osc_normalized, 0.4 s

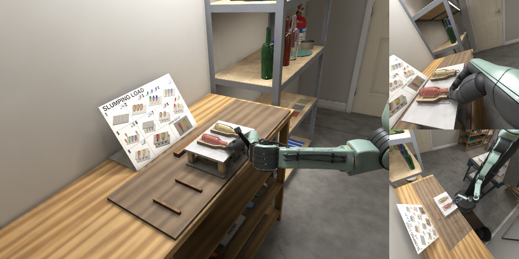R 575 -3 113, 83 -17 -54, -20 -98 1, 0, tips 20 46 149, 22 64 150, 8 53 82, -13 50 72. Base. Camera 218 786 697, 47 -72 -50, -86 -50 -10

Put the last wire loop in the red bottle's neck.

[0.000, 0.000, 0.000, 0.000, 0.000, 0.000, 0.80, -0.001, -0.036, -0.001, -0.004, 0.052, -0.008, 0.000, -0.004, 0.040, 0.000, -0.008, 0.045, 0.000, 0.000, 0.000]
